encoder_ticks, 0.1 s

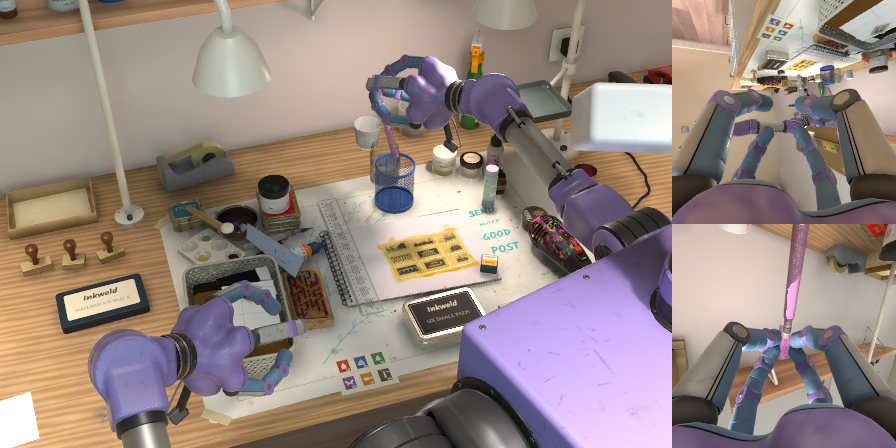R joints 46 12 50 63 -39 -87, 963 -315 1017, 91 28 -29, -4 78 62, 14, tips 0 -16 176, 16 6 176, 3 17 177, -15 -4 177. L joints 4 26 113 111 -96 -77, 530 143 991, 24 -85 -48, 65 51 -57, 48, tips 0 34 179, 34 0 179, 0 -34 179, -34 0 179. Camera -270 502 1946, 66 -38 -65, -51 -86 -1
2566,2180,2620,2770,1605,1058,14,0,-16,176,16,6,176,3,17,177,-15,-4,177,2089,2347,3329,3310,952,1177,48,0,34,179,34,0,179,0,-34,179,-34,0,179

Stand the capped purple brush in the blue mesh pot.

2558,2178,2600,2786,1624,1016,0,2,0,166,-8,-5,160,0,-4,165,6,10,162,2089,2347,3329,3310,952,1177,48,0,33,179,34,0,179,0,-35,178,-34,0,179
